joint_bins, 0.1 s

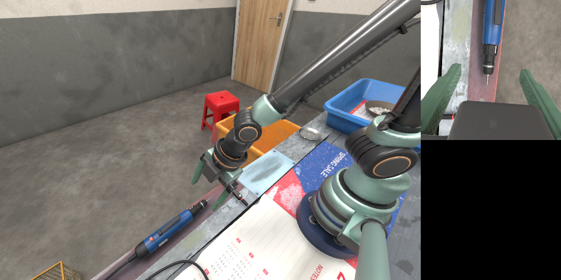R joints -46 0 139 21 -47, 249 259 860, 23 24 -94, 97 3 25, 75. Camera 46 407 1256, 59 -48 -65, -63 -78 0

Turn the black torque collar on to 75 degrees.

128 120 134 126 127 238
